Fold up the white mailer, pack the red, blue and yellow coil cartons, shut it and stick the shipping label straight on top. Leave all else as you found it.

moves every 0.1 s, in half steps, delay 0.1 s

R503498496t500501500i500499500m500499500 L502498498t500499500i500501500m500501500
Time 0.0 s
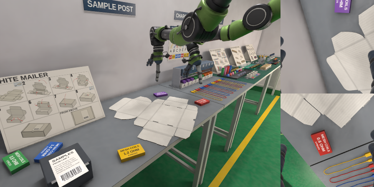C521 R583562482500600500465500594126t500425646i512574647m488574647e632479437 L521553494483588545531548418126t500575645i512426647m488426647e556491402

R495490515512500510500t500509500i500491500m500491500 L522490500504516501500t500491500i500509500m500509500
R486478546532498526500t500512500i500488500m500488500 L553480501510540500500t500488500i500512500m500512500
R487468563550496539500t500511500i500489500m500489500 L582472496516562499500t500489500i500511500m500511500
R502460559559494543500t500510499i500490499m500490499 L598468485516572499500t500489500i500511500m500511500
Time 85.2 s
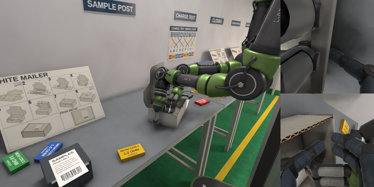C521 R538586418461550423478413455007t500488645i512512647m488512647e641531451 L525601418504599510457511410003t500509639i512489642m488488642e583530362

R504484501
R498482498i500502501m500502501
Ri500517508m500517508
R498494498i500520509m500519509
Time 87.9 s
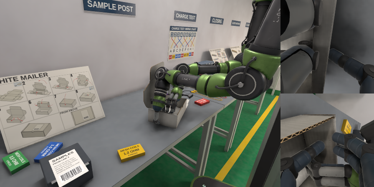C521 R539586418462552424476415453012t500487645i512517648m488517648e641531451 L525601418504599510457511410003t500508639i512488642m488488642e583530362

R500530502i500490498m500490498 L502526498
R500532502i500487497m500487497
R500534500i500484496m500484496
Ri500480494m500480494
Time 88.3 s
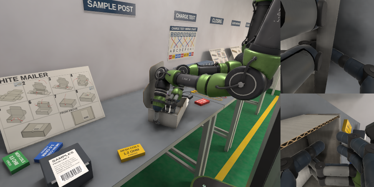C521 R539588419461551423477414454018t500487645i512523650m488523650e641531451 L525601418504599510457511410004t500509640i512489642m488488642e583530362

R500528498505500495500i500476493m500476493
Ri500473491m500473491
Ri500471490m500471490
Ri500468489m500469489
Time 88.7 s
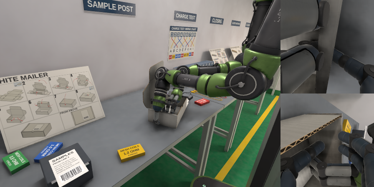C521 R539588419461550423479413455020t500487645i512525650m488525650e641531451 L525601418504599510457511410004t500509640i512489642m488488642e583530362

Ri500467487m500467488
R498522498t500490500i500476489m500476489 L502522498t500494498i500506499m500506499
R499510496i500477488m500477488 L502514498503500496500t500501500i500501500m500501500
R499498496t500492500i500478488 L502504498505502495500t500502500i500499500m500499500
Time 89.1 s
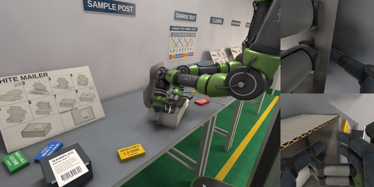C521 R539588419461549422479413456021t500483645i512522648m488521648e641531451 L525601418504599510457511410004t500509640i512489642m488488642e583530362

R499484496 L502494498505502495500t500502500i500497500m500497500
R508472514m500481491 L500484500507502497500t500503500i500496501m500496501
R523462543i500487494m500485493 L502476502507502497500
R536442569504500499500i500511505m500507503 L502454502511502496500i500498500m500498500
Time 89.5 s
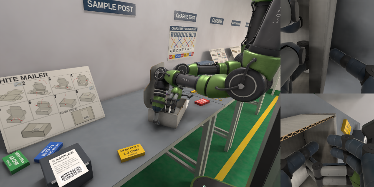C521 R539586419462552424476415453010t500478645i512504639m488506640e641531451 L525601418507599513457515411010t500512640i512486642m488485642e583531361

R547428592504500499500i500518508m500517508 L502426498516502493500t500503501i500497501m500497501
R550432610507500497500i500517507m500517507 L504402499522502492500t500503502m500498501
R549456626511500494500m500511504 L509390504526500490500
R551482637514500492500 L532404524532500493500t500505503i500496502m500497502
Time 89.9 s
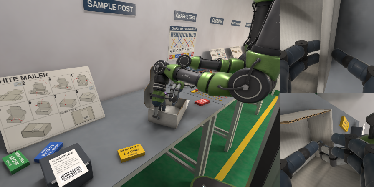C521 R545576432462554425475416451021t500478645i512517645m488516645e646531450 L525591419510597521456523413016t500516641i512483643m488483643e585531359

R550498643516500491500 L563430558535502498500t500506502i500495502m500495502
R551504645516500491500 L579478583531502499500t500505502
R551506645518500491500 L573532592517502495500t500504501i500497501m500496501
R552510643518500491500 L552578576506500489500t500503501i500497501
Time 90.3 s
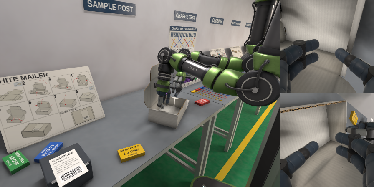C521 R553574458465562430471422445026t500478645i512521646m488521647e644531448 L534579428512592538456540419027t500522644i512479645m488478645e589531355

R550514641518500491500 L526608547499500486500t500503501m500498501
R547522634516500493500 L510612522496500487500i500498501
R547532624511498494500 L503598505
R548546610509498495500 L502570498
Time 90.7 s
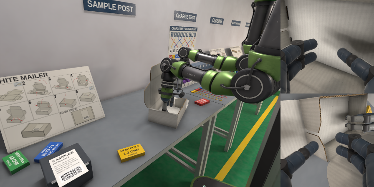C521 R560576478467569435469428439026t500478645i512521646m488521647e641531450 L539592436518591538459542419032t500525645i512476646m488476646e586531359

R547558600
R546568594 Lt500504502
R545574591 Lt500507503
R537562576 Lt500510504
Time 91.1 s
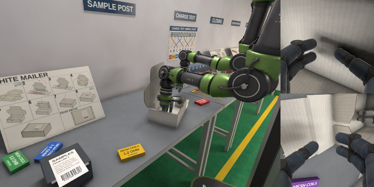C521 R568584494469571437468430436026t500478645i512521646m488521647e636531454 L538599436519591538459542419026t500519642i512476646m488476646e585530360

R524540547 L506516503t500512505
Lt500513505
Lt500515505
Lt500516506
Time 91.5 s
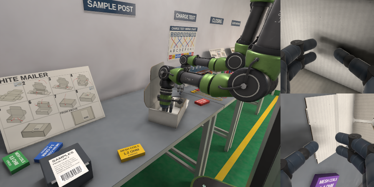C521 R572592504469572437468430436026t500478645i512521646m488521647e634530459 L538599436518591537459541419026t500519643i512476646m488476646e585530360

Lt500517506
R500502500 Lt500519506
R498514498 Lt500520505
R495526493 Lt500521505
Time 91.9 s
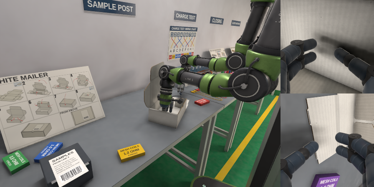C521 R573592504469572438468431436026t500478645i512521646m488521647e634530458 L538599436518591537459542419027t500519644i512476646m488476646e585530360

R494536489 Lt500522505
R492536486 Lt500523505
R492526486 Lt500524504
R491514484 Lt500525504
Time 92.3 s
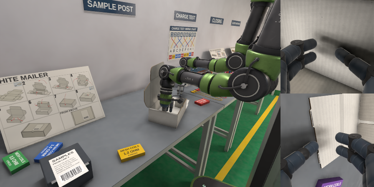C521 R572597502469572438468431436026t500478645i512521646m488521647e634530458 L538598436518591537459541419028t500521645i512476646m488476646e585530360

R489506482 Lt500525504
R489504480 L504524499t500526504
R491504482t500497501 Lt500526504
Lt500527504
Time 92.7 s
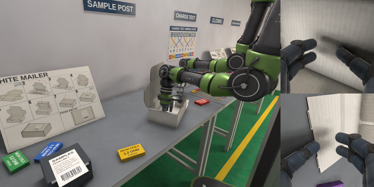C521 R571598501469573438468431435025t500479645i512521646m488521647e635531457 L538598436518591537459541419030t500522645i512476646m488476646e585530360

Rt500498502
R494506489
Lt500527503
hold
R494506487498500500500 Lt500528503
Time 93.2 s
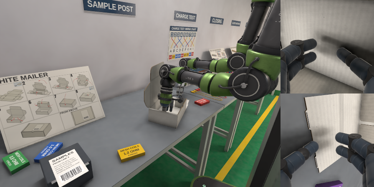C521 R571597500469573439467432435026t500477645i512521646m488521647e635531457 L539598437518591537459541419031t500523645i512476646m488476646e585530361

R492500486
R493492484502500498500
R491480482505500497500 Lt500528503
R489470480509500494500
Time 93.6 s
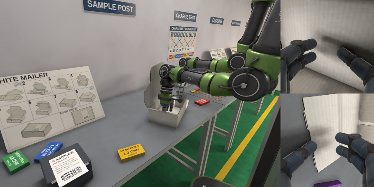C521 R570596500470574440467433434029t500474646i512521646m488521647e635531456 L539598437518591537459541419031t500524645i512476646m488476646e585530360

R487462479514500492500t500505500 Lt500529503
R486458475516500493500t500508499
R485458471516500493500t500511498
R482460464516500493500t500513497
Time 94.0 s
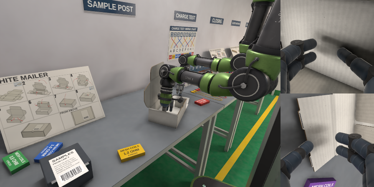C521 R569591498473580447464440428034t500469648i512521646m488521647e637531454 L539598437518591537459541419031t500524645i512476646m488476646e585530360

R479466460516500491500t500514497 Lt500530502
R476472453514500492500t500515496
R473478448514500492500t500515496
R471486444512500492500t500515496
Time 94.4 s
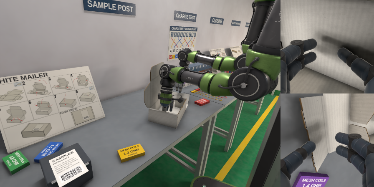C521 R567584493477587456461451422029t500475646i512521646m488521647e639531451 L539598437518591537459541419032t500525645i512476646m488476646e585530361

R471494444512498492500
R471498446514500492500t500503500
R473500448514500492500t500497502
R477502457511500494500t500493504
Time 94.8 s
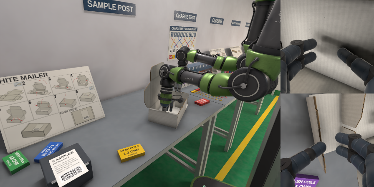C521 R563582485482591464459459418014t500490641i512521646m488521647e641531450 L539598437518591537459542419031t500524644i512476646m488476646e585530361

Rt500491504
R492504486502500498500t500490504
R497504495t500489504
Rt500487504 Lt500529503
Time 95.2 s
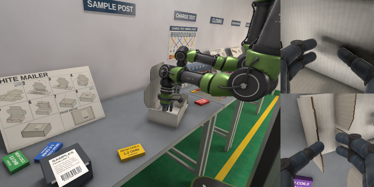C521 R561582481484593467458463417017t500486643i512521646m488521647e641531450 L539598437518591538459542419032t500524645i512476646m488476646e585530360

Rt500486504
Rt500486503
R503508509498500500500t500485503
R513510529489500504500t500485503
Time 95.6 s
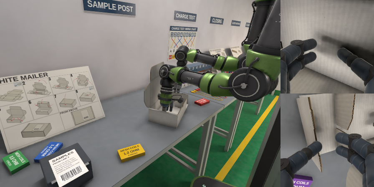C521 R561581481483593467458463417021t500483644i512521646m488521647e641531450 L539598437518591538459542419031t500524645i512476646m488476646e585530361

R524512549480500509500t500485503
R531514566471500513500t500484504
R531516564469500515500
R521516544t500487503
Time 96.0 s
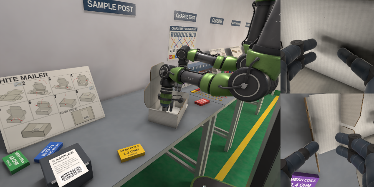C521 R565581489479589459460454421028t500476645i512521646m488521647e641531450 L539598437518591538459542419032t500524645i512476646m488476646e585530361

R509512520487500506500t500493502
Rt500500501
Rt500504500 Lt500528503
Rt500507499
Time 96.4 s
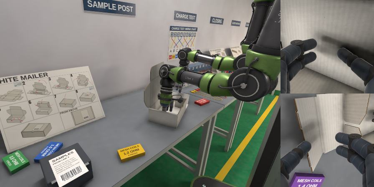C521 R567583493476584452462446425037t500466648i512521646m488521647e639531451 L539598437518591537459542419031t500524645i512476646m488476646e585530361

Rt500508498
R501504504496500501500t500501498i500507500m500507500
R510510522482500509500t500489498i500515500m500516500
R519516542469500515500t500477498i500523500m500523500
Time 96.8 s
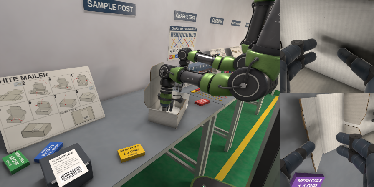C521 R567583493476584451463445425036t500471646i512524646m488524647e639531451 L539598437518591537459542419031t500524645i512476646m488476646e585530360

R520526546458500521500t500476499i500526500m500526500
R514532533455500523500t500480500i500524500m500523500
R498530500455500523500
R482522466462502520500
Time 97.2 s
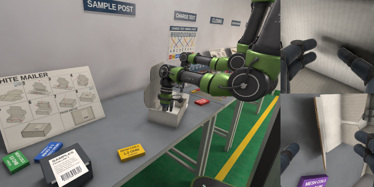C521 R570587499467567434470426440091t500444646i512553647m488553647e635531456 L539598437518591537459542419032t500524645i512476646m488476646e585530360

R465514435473502514500
R458510417484500507500
R456506415
R461502422
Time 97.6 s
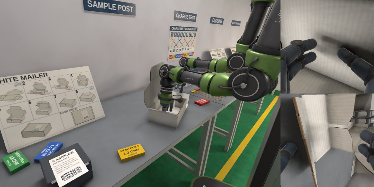C521 R565589489463554424476416452098t500441646i512557647m488557647e635531457 L539598437518591537459542419031t500524645i512476646m488476646e585530360

R466496431
R468488440 Lt500527503
R472470450
R477454457t500503500
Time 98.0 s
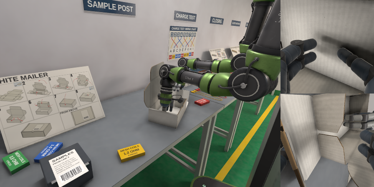C521 R559587477463554424476416452101t500439645i512557647m488557647e638531453 L539598437518591537459542419031t500524644i512476646m488476646e585530360

R477446459
R475446455
R473456448t500504501
R473464448
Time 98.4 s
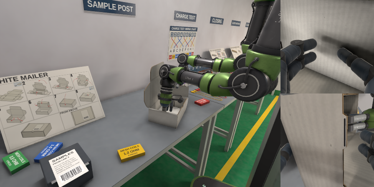C521 R556580471463554424476416452100t500439645i512557647m488557647e639531451 L539598437518591537459542419031t500524644i512476646m488476646e585530360

R478478462t500505501
hold
hold
R496500497 Lt500527504
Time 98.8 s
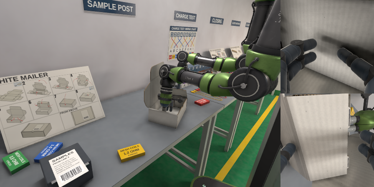C521 R554576466463554424476416452098t500441645i512557647m488557647e640531450 L539598437518591537459542419031t500524644i512476646m488476646e585530360

Rt500504501
Ri500499500
R493504505493500503500t500501500i500491500m500492500
R489510514482500509500i500488500m500489500
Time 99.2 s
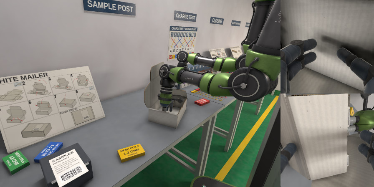C521 R554576466463553424476415452097t500442646i512557647m488557647e640531450 L539598437518591537459542419031t500524645i512476646m488476646e585530360

R484514524473500514500i500488500m500489500
R483518527469500515500t500499500i500488500m500489500 Lt500528503
R485516526473500514500t500499500i500488500m500489500
R491514517t500500501i500488500m500488500
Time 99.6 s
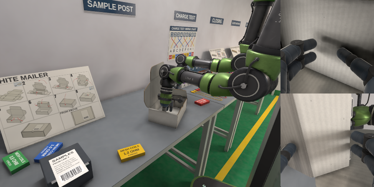C521 R552578469460540418482408464084t500441645i512542647m488543647e637531453 L539598437518591537459542419031t500524645i512476646m488476646e585530360

R496512509t500501500i500490500m500489500
R498512502t500511501i500496499m500496499 Lt500529503
R500512502t500524500i500489498m500489498
R500512502t500535496i500481495m500481495
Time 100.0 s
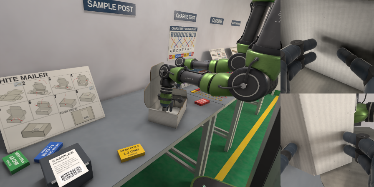C521 R551580471459534416485406469064t500449646i512530646m488531646e634531456 L539598437518591537459542419031t500524645i512476646m488476646e585530360

R500510502t500533495i500480495m500480495
R498510502t500528492i500484495m500483495
R498508502t500497502i500513504m500512504 Lt500530503
R498506500t500489504
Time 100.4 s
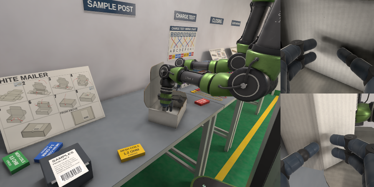C521 R551581471458535416485406469013t500482641i512511641m488512641e634531456 L539598437518591537459542419031t500524645i512476646m488476646e585530360

Rt500484505m500516504
Rt500489503
R498500500 L498500500500500500500
hold
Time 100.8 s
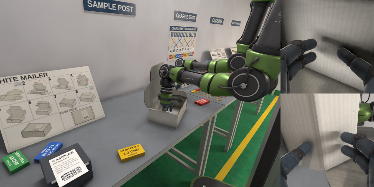C521 R551582472458535416485406469046t500465646i512529647m488529646e634531456 L539598437518591537459542419031t500524645i512476646m488476646e585530360

Rt500499500 Lt500530502
Rt500501500
Rt500503500 Lt500522500
R497500495 Lt500519500
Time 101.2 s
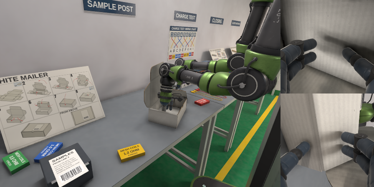C521 R551581472459535416484406469048t500464647i512529647m488530646e634531456 L538596438518591537459541419040t500533647i512476646m488476646e585530361

R497504493t500504499 Lt500517500
R495506493504502501500t500505499 Lt500515501
R495504491513502496500t500505499 Lt500513501
R494502489522502490500t500505499 Lt500511501
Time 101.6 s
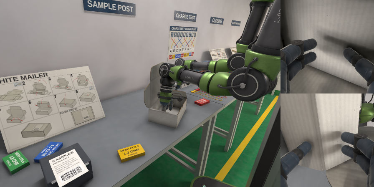C521 R551582471458535416484406468045t500467646i512529647m488530646e634531456 L538596437518591537459541419041t500534646i512476646m488476646e585530361

R494500487529500485500 Lt500509501
R495500485533500484500t500504499 Lt500508501
R494500487533500484500 Lt500506502
R494500487533500486500 Lt500505502
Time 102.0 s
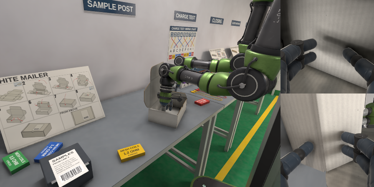C521 R550583470462554425476416452042t500470645i512530647m488530646e637531453 L538597437518591537459541419040t500533646i512476646m488476646e585530361

R494502487531500485500 Lt500504502
R494502487531500485500t500501500 Lt500503501
R494504487531500485500 Lt500503501
R494506487529500485500 Lt500502501
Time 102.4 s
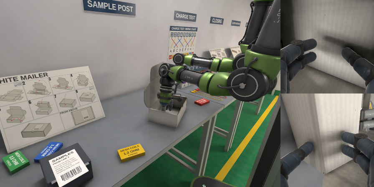C521 R549583468467569436469428438042t500470645i512530647m488530646e638531452 L538597437518591536459540418038t500531647i512476646m488476646e585530361

R494508487529500485500 Lt500501501
R494510487529500485500t500500501 L504510499t500500501
R495514485531500485500 Lt500499500
R495518485529500485500 Lt500499500
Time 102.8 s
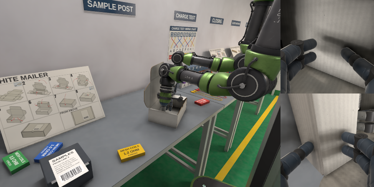C521 R549584467473580447464440429042t500470645i512530647m488530646e637531452 L538597436518591536459540418037t500530647i512476646m488476646e585530361

R494524487529500485500 Lt500499500
R496530489527500486500t500501499 Lt500499500
R498536489527498486500 Lt500499500
R498536489522498488500
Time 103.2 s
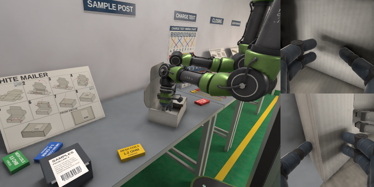C521 R548589466480590462460457419044t500468645i512530647m488530646e635531452 L538597437518591537459541419034t500526646i512476646m488476646e585530361

hold
Rt500502500
Rt500503500
R502504498500500500500
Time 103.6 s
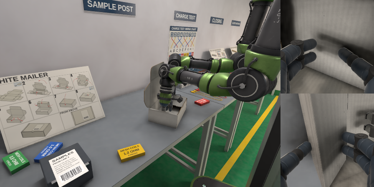C521 R548591466484593468459464416045t500468645i512530647m488530646e634531452 L538597437518591537459541419033t500526646i512476646m488476646e585530360

hold
hold
R502508498502500498500
R504512503505500497500t500504501m500499501
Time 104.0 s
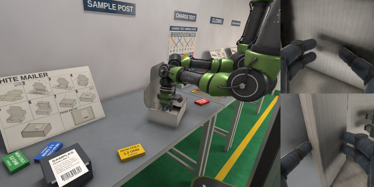C521 R548591466484593468458465416044t500468645i512530647m488530646e634531452 L538598437518591537459541419033t500526646i512476646m488476646e585530360

R505514505507500495500 Lt500501500
R505514507509500495500
R507514507509500495500t500502500
R506514509511500496500 Lt500501501
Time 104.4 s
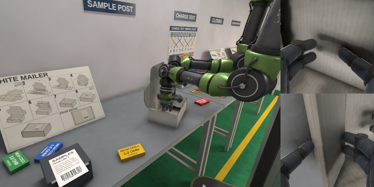C521 R549593467486595472458469415041t500471646i512530647m488530647e634531452 L538598437518591537459541419032t500525645i512476646m488476646e585530360

R506514509511500494500
R506514509511500494500t500498499m500499499 Lt500502501
R508514510509500494500
R508512510509500495500i500499500
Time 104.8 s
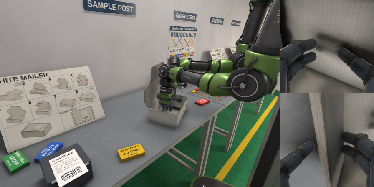C521 R550596469489597479457476413042t500471645i512530647m488530647e633531452 L538598437518591537459541419031t500524645i512476646m488476646e585530360

R506512509511500496500 Lt500503501
R506512509511500496500t500499500
R505512507509500495500m500498500 Lt500504501
R505510505507500495500
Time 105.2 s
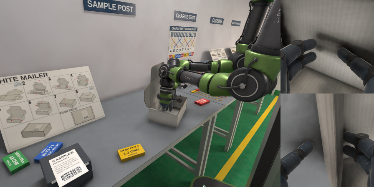C521 R550597470491598483456481412044t500470645i512531647m488531646e632531452 L538598437518591537459542419031t500524645i512476646m488476646e585530360

R504510503507500497500i500497500 Lt500505501
R502508500507500497500
R502508500i500496500m500496500
R502508500505500497500i500495499 Lt500506501
